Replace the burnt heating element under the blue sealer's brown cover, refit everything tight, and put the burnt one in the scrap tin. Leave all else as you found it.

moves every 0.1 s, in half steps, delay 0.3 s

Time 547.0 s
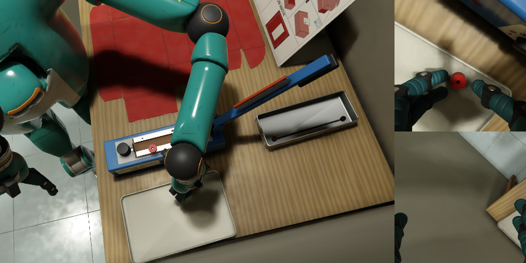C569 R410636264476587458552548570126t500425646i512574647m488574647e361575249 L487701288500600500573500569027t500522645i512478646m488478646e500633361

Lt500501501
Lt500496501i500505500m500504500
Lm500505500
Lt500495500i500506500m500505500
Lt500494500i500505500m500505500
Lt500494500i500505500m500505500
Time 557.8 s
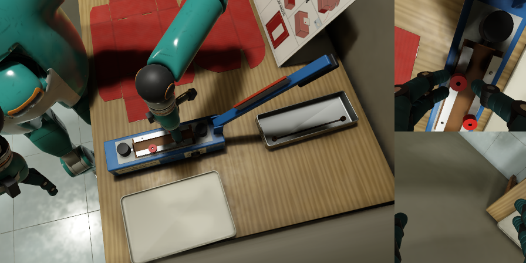C569 R410636264476587458552548570126t500425646i512574647m488574647e361575249 L475682321500600500565500424026t500522646i512479647m488479647e506616389

L500502502500390500500
L500502502500390500500t500498500
L500504502500392502500t500495498i500503499m500503499
L500502502498400500500t500496500i500504500m500504500
L500504502500434500500t500495500i500505500m500505500
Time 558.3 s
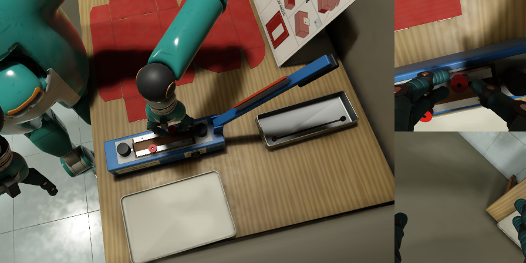C569 R410636264476587458552548570126t500425646i512574647m488574647e361575249 L475682321500600500599500516026t500522646i512479647m488479647e506617390

L498504500500474500500t500496500i500504500m500504500
L498502500500494500500t500495500i500505500m500505500
Lt500499500i500505500m500505500
L500500500i500505500m500500501
Lt500496498i500502499m500502499
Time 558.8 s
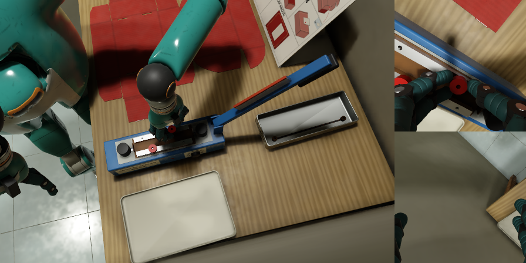C569 R410636264476587458552548570126t500425646i512574647m488574647e361575249 L475683322500600500573500569015t500516646i512484646m488484646e505618390

L500500500500508500500t500491497i500504498m500505498
L500500500500546500500t500490496m500506497
L500500498500586500500t500491497
L500500496500604500500i500505498e500490496
L500500496500608500500
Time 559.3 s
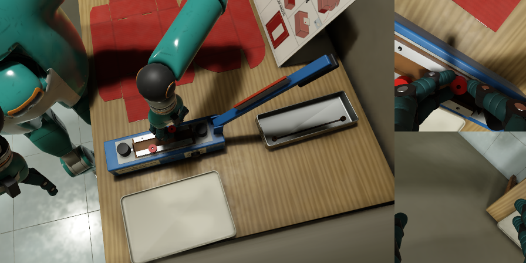C569 R410636264476587458552548570126t500425646i512574647m488574647e361575249 L475683322500600500577500564012t500515646i512486647m488486647e505618390

L500500496500610498500t500490496i500506498m500506498
L498500496500610498500t500489496m500507498
L498500496500608500500i500507497
L498500496500608500500m500508497
L496500498500608498500
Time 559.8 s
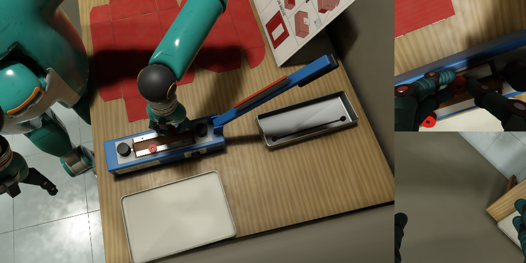C569 R410636264476587458552548570126t500425646i512574647m488574647e361575249 L475683321500600500593500464011t500515645i512487646m488486646e505617389

L496500498500610498500e502490496
L496500498500610500500
L496500498500608500500
L496500498500608500500
L496500500500610498500
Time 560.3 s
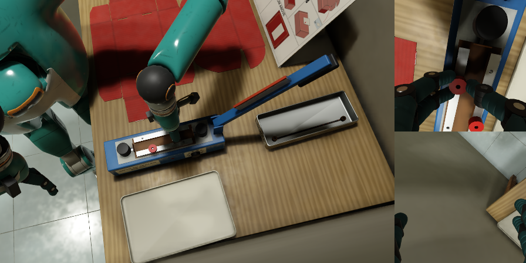C569 R410636264476587458552548570126t500425646i512574647m488574647e361575249 L475683321500600500518500402011t500514645i512486646m488486646e506616389

L496500500500610498500
L496500502500608500500
L496500502500608500500e500490500
L498500502500608500500
L498500502500608498500
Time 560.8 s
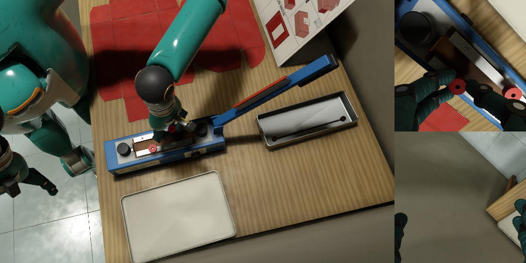C569 R410636264476587458552548570126t500425646i512574647m488574647e361575249 L474683321500600500434500425011t500514645i512486646m488486646e506615388

L498500502500608498500
L500500502500610500500
L500500502500610500500
L500500502500608498500e500490500
L500500502500608498500
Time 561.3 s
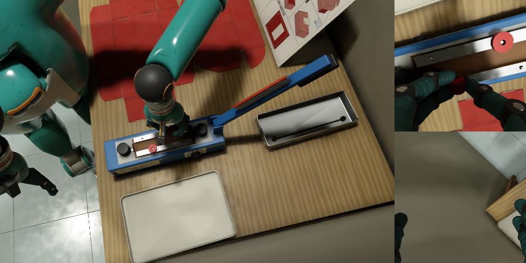C569 R410636264476587458552548570126t500425646i512574647m488574647e361575249 L474683321500600500404500527011t500514645i512486646m488486646e506614389

L502500500500610500500
L502500500500610500500
L502500500500608498500
L502500498500600498500t500492497i500506498m500507498
L500498498500566500500t500497499i500502499m500502499
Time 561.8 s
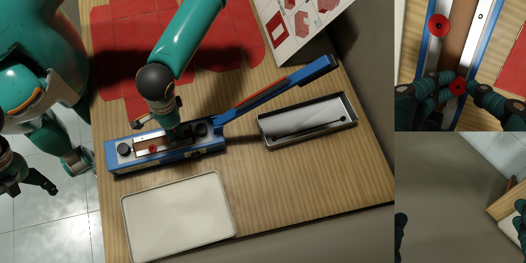C569 R410636264476587458552548570126t500425646i512574647m488574647e361575249 L474683322499600499472500596011t500514645i512486646m488486646e506612389

L500496498500520500500t500501500i500499500m500499500
L498496500500462500500t500502500i500498500m500498500
L498496500500416500500t500503500i500496500m500497500e500494498
L498496500500396500500t500503500i500495500m500496500
L498496498500390502500t500505499i500494500m500495499
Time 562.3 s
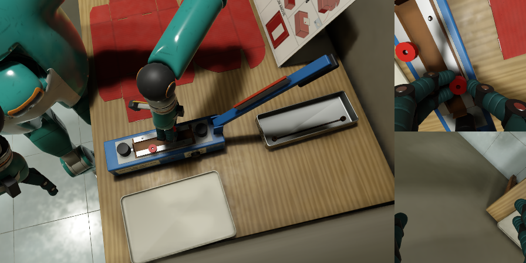C569 R410636264476587458552548570126t500425646i512574647m488574647e361575249 L474683322500600499508501600015t500516646i512485646m488484647e506612389

L498498498500390502500i500497500m500496500
L498500498500390502500m500499500
L498500498500392500500t500501500
L500500498500392500500
L500500498500390500500e500498498
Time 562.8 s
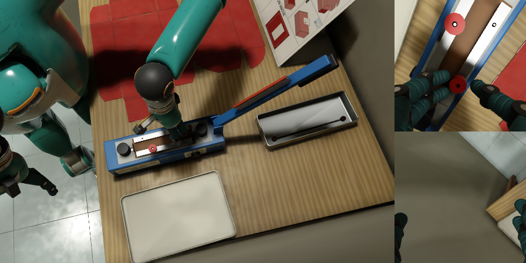C569 R410636264476587458552548570126t500425646i512574647m488574647e361575249 L474682322499600500421500561026t500522645i512480646m488479646e506612389

L500500498500390502500
L500500498500392502500
L500502498500392500500
L502500498500392500500
L502500498498390500500
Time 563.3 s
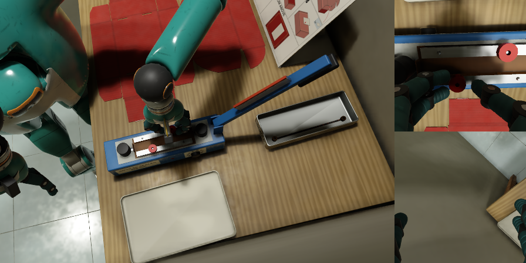C569 R410636264476587458552548570126t500425646i512574647m488574647e361575249 L474682321499600500403499474026t500522645i512480646m488479646e506613388

L504500500500390500500
L502500500500392502500e500498500
L502500500500392502500
L502500500500392500500
L502500500500392500500
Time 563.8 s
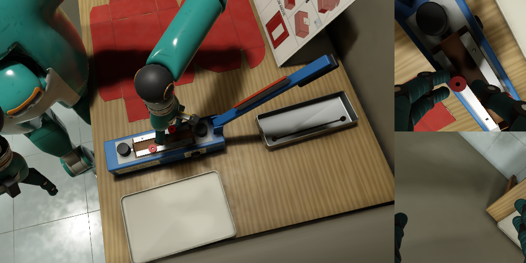C569 R410636264476587458552548570126t500425646i512574647m488574647e361575249 L474682321500600500480500402026t500522645i512480646m488479646e506615388

L502500500500392500500
L504500502500390500500
L502500502500392502500e500498504
L500500502498392502500
L500500502500390500500
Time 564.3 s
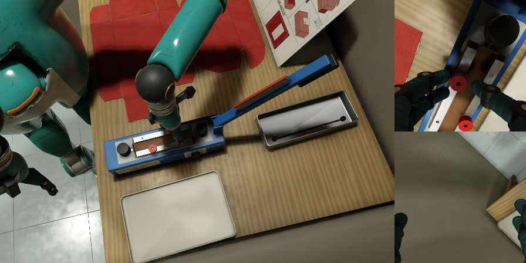C569 R410636264476587458552548570126t500425646i512574647m488574647e361575249 L475682321500600500565500424026t500522645i512480646m488479646e506616389

L500500504500390500500
L500502502500392502500t500498500i500502500m500502500
L500504502500392502500t500497500
L500504502500398500500i500502500m500502500e500500500
L500502502500434500500t500496500i500504500m500504500
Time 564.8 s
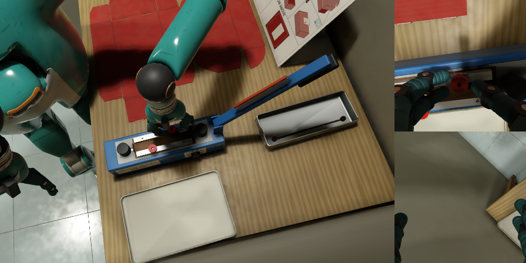C569 R410636264476587458552548570126t500425646i512574647m488574647e361575249 L475682321500600500597500525025t500522645i512480646m488480646e505617390

L500502500500472500500t500496500m500504500
Lt500496500i500504500m500504500
Lt500496500i500504500m500504500
Lt500501500i500499500m500501500
Lt500497499i500502499m500502499
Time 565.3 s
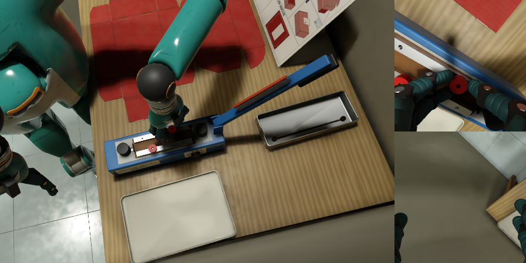C569 R410636264476587458552548570126t500425646i512574647m488574647e361575249 L475683322500600500572500569016t500517645i512484646m488484646e505617390

L500502500500508500500t500492497i500505498m500505498
L500502500500544500500t500489495i500508497m500507497
L500500498500586500500t500490496
L500500496500606500500t500492497i500505498m500506498
L500500496500608500500t500494498i500504499m500505499
L498500496500608498500
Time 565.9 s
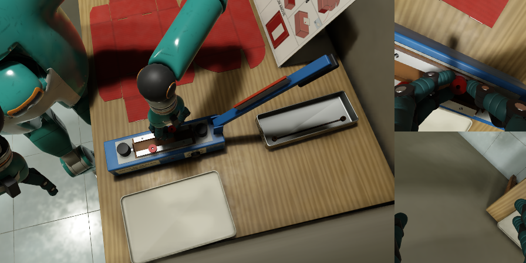C569 R410636264476587458552548570126t500425646i512574647m488574647e361575249 L475683322500600500591500542011t500514645i512486646m488486646e505617390

L498500496500608498500t500492497i500505499m500506498
L498500498500608500500t500491496i500506498e502490496
L498500498500610500500t500490496m500506498
L498500498500610498500
L496498498500608498500
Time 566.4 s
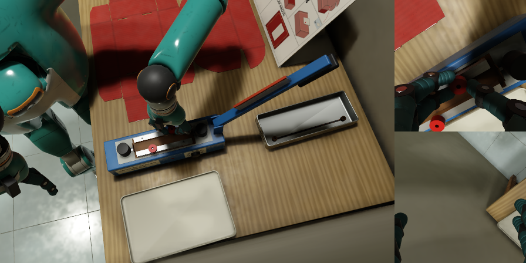C569 R410636264476587458552548570126t500425646i512574647m488574647e361575249 L475683321500600500589500455012t500515645i512486646m488487646e505617389

L496500498500608500500m500507498
L496500498500608500500
L496500498500610498500e500490498
L496500500500610498500
L496500500500610500500
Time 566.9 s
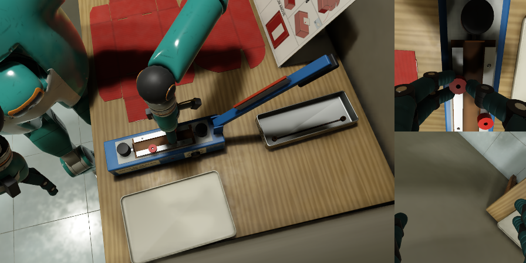C569 R410636264476587458552548570126t500425646i512574647m488574647e361575249 L475683321499600500499500400011t500514645i512486646m488486646e506615388

L496500502500608500500
L498500502500608500500
L498500502500608498500
L498500502500608498500
L498500502500610500500t500494498m500507497e500490500
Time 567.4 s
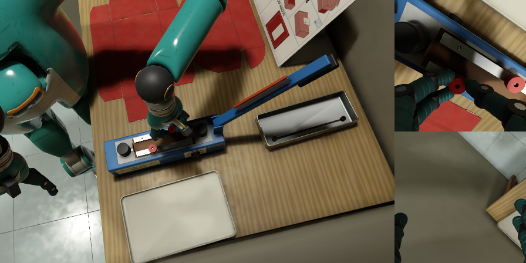C569 R410636264476587458552548570126t500425646i512574647m488574647e361575249 L474683321500600500420500440011t500514645i512486646m488486646e506614388

L500500502500610500500t500495499i500505499m500506498
L500500502500608500500
L500500502500608500500t500494498
L500500502500608500500i500505498
L500500500500610498500t500493497i500506498m500507497
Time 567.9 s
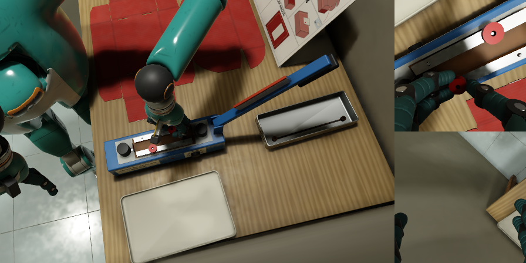C569 R410636264476587458552548570126t500425646i512574647m488574647e361575249 L474683322500600500411500545012t500514645i512486646m488486646e506612389

L500500500500610498500t500492496m500508497e500492498
L502500500500610500500t500491496i500507498
L502500500500602500500t500493497i500505498m500506498
L500498500500566500500t500498499i500501499m500502499
L500496500500520500500t500501500i500499500m500499500
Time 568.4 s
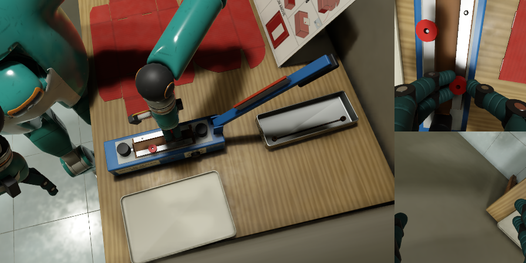C569 R410636264476587458552548570126t500425646i512574647m488574647e361575249 L475683322500600500491500600011t500514645i512487646m488486646e506611389

L498496500500462500500t500502500i500497500m500498500
L496496500500414500500t500503500i500496500m500497500
L496496498500394500500t500504500i500495500m500496500
L498498498500392500500t500504500m500496500e500498496
L500500500500392502500i500497500m500496500
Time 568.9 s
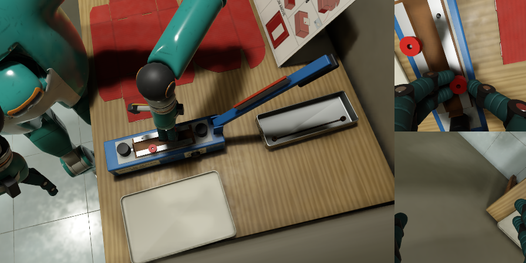C569 R410636264476587458552548570126t500425646i512574647m488574647e361575249 L474682322500600499489501599017t500517645i512484646m488483647e506611389

L500500500500392502500m500498500
L500500498500392502500t500501500
L500498496500390500500m500501500
L498500498500390500500
L498500498500392500500e502500498
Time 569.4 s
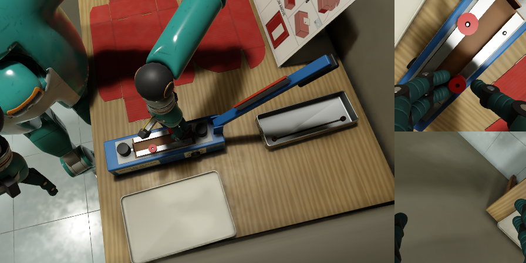C569 R410636264476587458552548570126t500425646i512574647m488574647e361575249 L474682322499600500410500544025t500521645i512479646m488479647e506612389

L500500498500392500500
L502500498500392502500
L502500498498392502500
L502500498500392500500
L502500498500392500500
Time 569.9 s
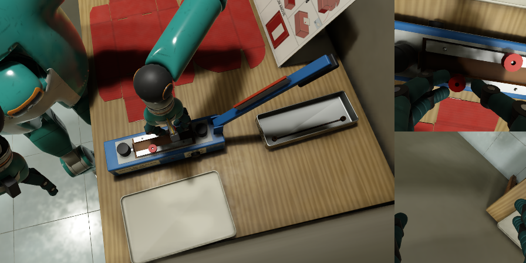C569 R410636264476587458552548570126t500425646i512574647m488574647e361575249 L474682321500600500415500447025t500522645i512479646m488479647e506613388

L502500498500390500500e500498500
L504500500500390502500
L504500500500392502500
L502502502500392500500
L502500502500392500500
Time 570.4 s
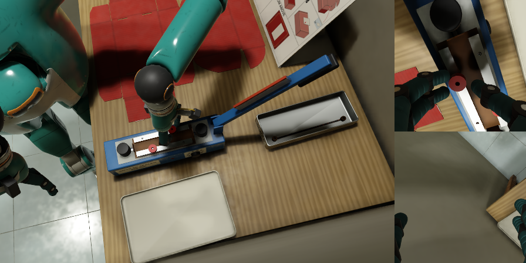C569 R410635264476587458552548570126t500425646i512574647m488574647e361575249 L474682320500600500501500400025t500522645i512479646m488480647e506614388

L502500502500392500500
L502500502500390502500e500498502
L500500502500390502500
L500500502500392500500
L500500502500392500500
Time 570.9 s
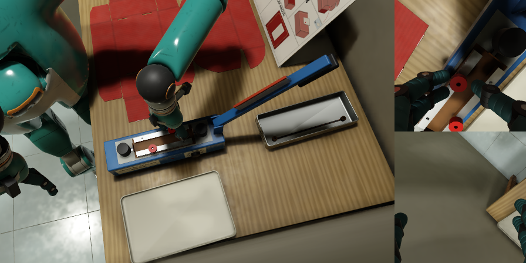C569 R410636264476587458552548570126t500425646i512574647m488574647e361575249 L475682321500600500585500448025t500522645i512479646m488480647e506615389

L500502502500392500500
L500502502500392502500t500497499i500502500m500503499
L498502502500398502500t500497500m500504500e500500502
L500504502500434500500t500496500i500504500m500505500
L500504500500474500500t500496500i500504500m500504500
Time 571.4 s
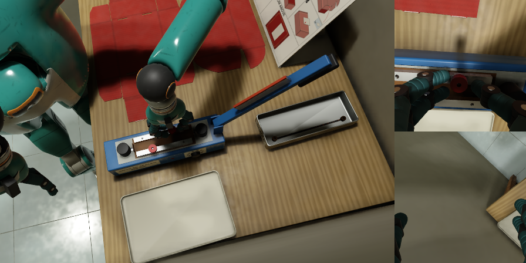C569 R410636264476587458552548570126t500425646i512574647m488574647e361575249 L475682321500600500594500535025t500522645i512479646m488480647e506616389

L500502500500494500500t500496500i500504500m500505500
Lt500496500i500504500m500505500
Lt500501500i500504500m500499500
Lt500499499i500501499m500502499
L500500500500506500500t500494498i500503499m500505498
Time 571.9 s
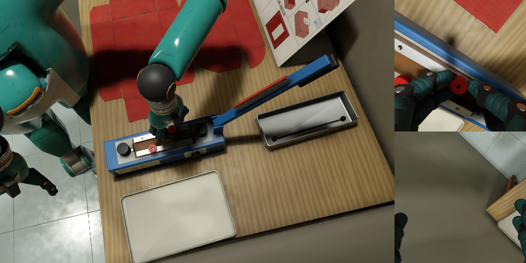C569 R410636264476587458552548570126t500425646i512574647m488574647e361575249 L475683322500600500573500569015t500517646i512484646m488485647e505617390

L500500500500544500500t500491497i500504498m500507498
L500500498500586500500
L500500498500606500500i500504499
L500500498500608498500i500504499
L500500496500608498500m500506498
L500500496500608500500t500492497i500505498e502490496
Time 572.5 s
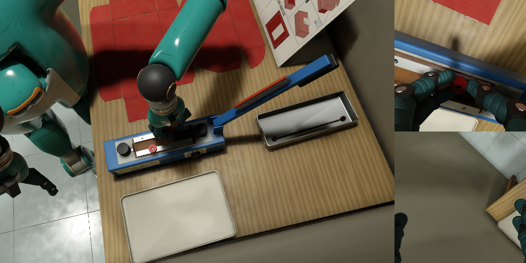C569 R410636264476587458552548570126t500425646i512574647m488574647e361575249 L475683322500600500591500542012t500515645i512486646m488486646e506616390

L498500498500608500500t500491497m500507498
L498500498500608498500t500490496i500506498m500507497
L498500498500610498500
L498500498500610500500
L498500498500610500500
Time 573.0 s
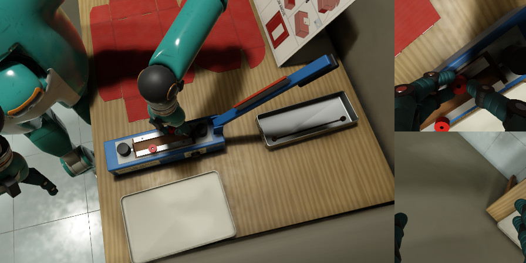C569 R410636264476587458552548570126t500425646i512574647m488574647e361575249 L475683321500600500578500438011t500515645i512486646m488487646e506615389

L496500498500608498500e500492496
L496500498500608498500
L496500500500608500500
L496500500500608500500
L496500500500610500500
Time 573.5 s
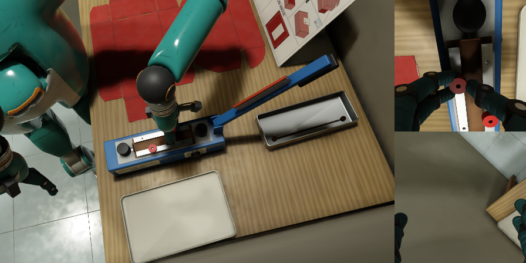C569 R410636264476587458552548570126t500425646i512574647m488574647e361575249 L474683321500600500488500401011t500514645i512486646m488487646e506614388

L498500502500610498500
L498500502500608498500e500490500
L498500502500608500500
L498500502500610500500
L498500502500610500500t500492497i500508497m500509497
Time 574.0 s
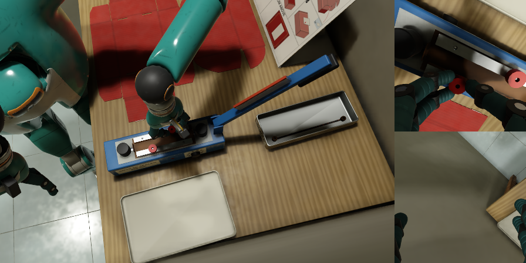C569 R410636264476587458552548570126t500425646i512574647m488574647e361575249 L474683321500600500410500457011t500514645i512486646m488486646e506613388

L500500502500608500500
L500500500500608500500
L500500500500608498500
L500500500500610498500e500490498
L500500500500610500500
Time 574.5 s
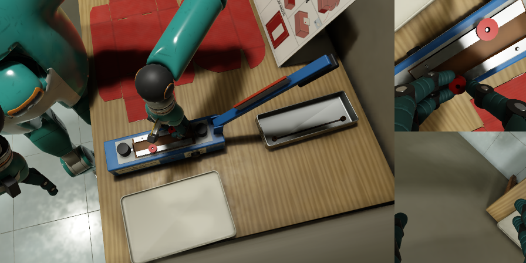C569 R410636264476587458552548570126t500425646i512574647m488574647e361575249 L474683322500600500411500545011t500514645i512486646m488486646e506612389

L500500500500610500500
L500500500500602500500t500494497i500505498m500506498
L500498500500566500500t500498499i500501499m500502499
L498496500500520500500t500501500i500499500m500499500
L498496500500460500500t500502500i500498500m500498500
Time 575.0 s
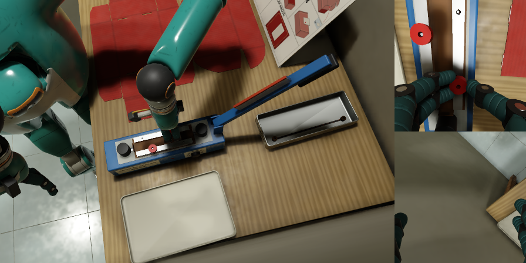C569 R410636264476587458552548570126t500425646i512574647m488574647e361575249 L475683322500600499501501600011t500515645i512487646m488487646e506611389

L496496500500414500500t500503500i500497500m500497500
L496496500500396500500t500503500i500495500m500496500e500498496
L498498500500392502500i500497500
L500498500500392502500m500498499
L500498498500390502500t500501500
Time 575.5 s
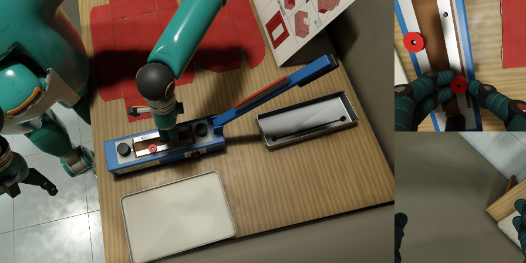C569 R410636264476587458552548570126t500425646i512574647m488574647e361575249 L474683322500600499489501599017t500518645i512484646m488483647e506611389

L500500498500392500500t500501500i500499500m500499500
L500500498500392500500t500502500
L498500498500392502500i500498500e500500496
L500500498500390502500
L500500498500390500500
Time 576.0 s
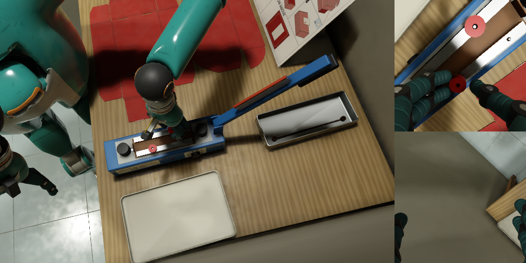C569 R410636264476587458552548570126t500425646i512574647m488574647e361575249 L474682321500600500406500535023t500520645i512481646m488480646e506612389

L500500498500392500500
L502500498500392500500
L502500498500392502500e500500500
L502500498500392502500
L504500498500392500500
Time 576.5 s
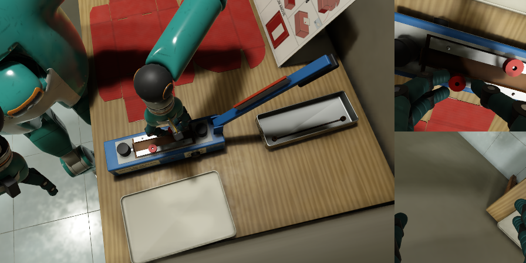C569 R410636264476587458552548570126t500425646i512574647m488574647e361575249 L474682321500600500421500438025t500522645i512479646m488480646e506613388

L502500500500392500500
L502500502500390500500
L502500502500390500500e500498502
L502500500500392500500
L502500500498392502500
